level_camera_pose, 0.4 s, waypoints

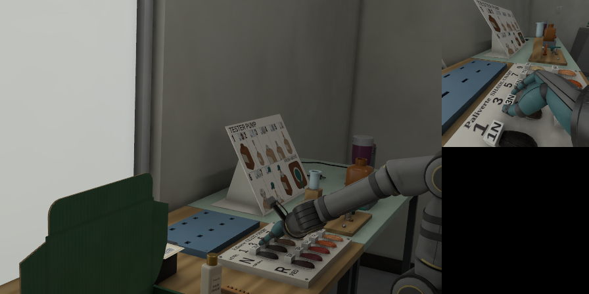R 140 499 1364, -64 68 36, 49 0 87, 17, tips 13 17 105, 13 56 106, 6 37 53. Base. Camera 521, 1 19 98, 100 -5 0
R535625591436568536549500587017t500500500i500500500m500500500 B500500500

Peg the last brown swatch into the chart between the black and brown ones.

R538605587436568536549500587036t500488500i500515500m500499507
